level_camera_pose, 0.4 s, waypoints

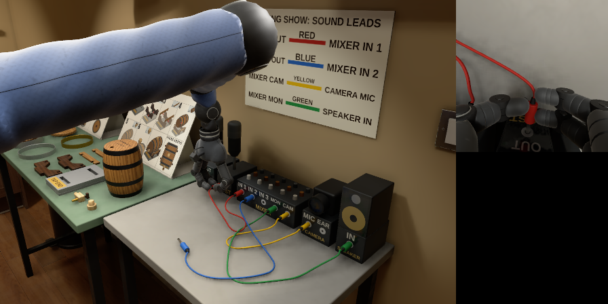R -48 560 1072, 4 100 5, -74 0 67, 6, tips 0 -15 158, 15 12 160, -15 14 160. Camera 595, 0 37 93, 100 0 0
R488640518504600505426500567006t500500500i500500500m500500500

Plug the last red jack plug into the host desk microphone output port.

R489640519510599510426501567000t500509496i500492496m500491496
